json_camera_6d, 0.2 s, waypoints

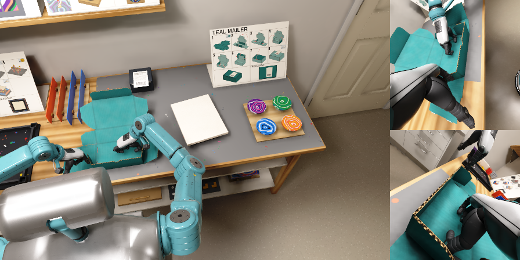R -304 104 1259, 3 57 82, -100 9 -3, 30, tips 16 16 107, 16 78 107, 6 44 74. L -491 164 1129, -15 74 66, -55 49 -67, 70, tips 15 12 123, 15 -103 125, 6 -43 74. Base. Camera 1887, 0 -58 -82
{"right": {"position": [-0.304, 0.104, 1.259], "rotation": [0.091, 0.818, -0.568, -0.995, 0.091, -0.029], "gripper": 0.030, "thumb": [0.016, 0.016, 0.107], "index": [0.016, 0.078, 0.107], "middle": [0.006, 0.044, 0.074]}, "left": {"position": [-0.491, 0.164, 1.129], "rotation": [0.818, 0.468, -0.334, -0.554, 0.489, -0.674], "gripper": 0.070, "thumb": [0.015, 0.012, 0.123], "index": [0.015, -0.103, 0.125], "middle": [0.006, -0.043, 0.074]}, "base": [0.000, 0.000, 0.000]}

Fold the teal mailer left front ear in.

{"right": {"position": [-0.303, 0.111, 1.269], "rotation": [0.088, 0.814, -0.574, -0.995, 0.104, -0.005], "gripper": 0.037, "thumb": [0.016, 0.015, 0.107], "index": [0.013, 0.092, 0.112], "middle": [0.006, 0.043, 0.074]}, "left": {"position": [-0.465, 0.155, 1.139], "rotation": [0.818, 0.468, -0.333, -0.537, 0.416, -0.734], "gripper": 0.072, "thumb": [0.015, 0.012, 0.123], "index": [0.015, -0.107, 0.123], "middle": [0.006, -0.043, 0.074]}, "base": [0.000, 0.000, 0.000]}
